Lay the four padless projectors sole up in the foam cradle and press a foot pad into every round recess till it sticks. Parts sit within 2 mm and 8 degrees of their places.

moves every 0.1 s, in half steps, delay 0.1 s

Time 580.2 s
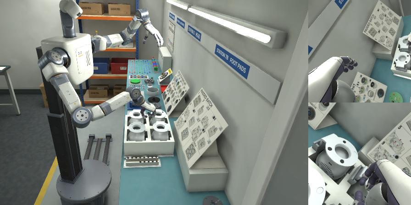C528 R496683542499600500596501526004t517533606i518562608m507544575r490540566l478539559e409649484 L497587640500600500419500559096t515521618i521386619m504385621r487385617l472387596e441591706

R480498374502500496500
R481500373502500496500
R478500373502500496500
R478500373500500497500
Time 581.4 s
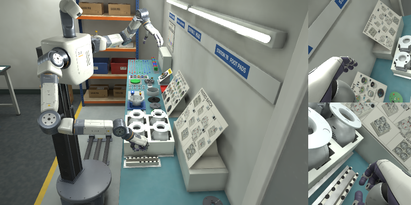C528 R487705487506600502596494526004t517533606i518562608m507544575r490540566l478539559e383643462 L497587640500600500419500559096t515521618i521386619m504385621r487385617l472387596e441591706

R500550500
R500522500
hold
hold
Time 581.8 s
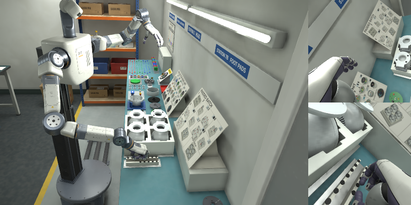C528 R487717487506600502596494526004t517533606i518562608m507544575r490540566l478539559e385646466 L497587640500600500419500559096t515521618i521386619m504385621r487385617l472387596e441591706

hold
R500516500
R500532500
R498540501
R500532500
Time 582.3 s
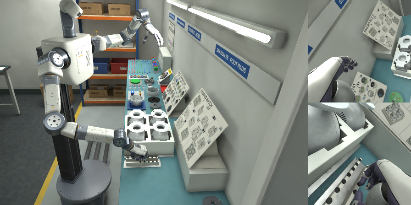C528 R487720487506600502596494526004t517533606i518562608m507544575r490540566l478539559e385647467 L497587640500600500419500559096t515521618i521386619m504385621r487385617l472387596e441591706

R500518500
hold
hold
hold
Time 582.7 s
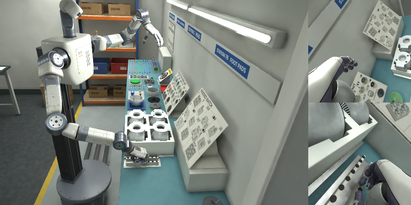C528 R487724487506600501596494526004t517534606i518562608m507544575r490540566l478539559e386648468 L497587640500600500419500559096t515521618i521386619m504385621r487385617l472387596e441591706

Rt501504501i501495500
Rt500504501
Ri500495500
Rt500497501i500495500
Rt500499500i500498499m500500499
